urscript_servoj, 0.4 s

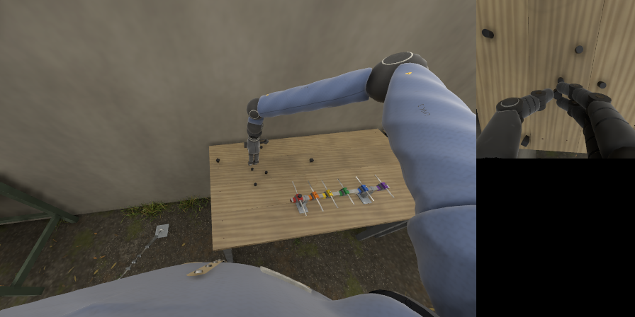R joints 94 14 -119 93 -62 1 -28, 751 25 88, 2 0 -100, -95 -30 -2, 4, tips 0 -15 176, 15 11 178, -15 13 178. Torso joints 864. Base. Camera 135 9 835, 63 10 -77, 16 -99 0
servoj([1.6367, 0.2377, -2.0715, 1.6295, -1.0765, 0.0162, -0.4875])
rq_move(248)
set_thumb([0.000, -0.015, 0.176])
set_index([0.015, 0.011, 0.178])
set_middle([-0.015, 0.013, 0.178])
set_torso([0.864])
set_base([0.000, 0.000, 0.0000])

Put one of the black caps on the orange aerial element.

servoj([1.7049, 0.4353, -2.1086, 1.8759, -1.0769, -0.0310, -0.4704])
rq_move(255)
set_thumb([0.000, -0.006, 0.173])
set_index([0.015, 0.006, 0.176])
set_middle([-0.015, 0.005, 0.176])
set_torso([0.862])
set_base([0.000, 0.000, -0.0007])
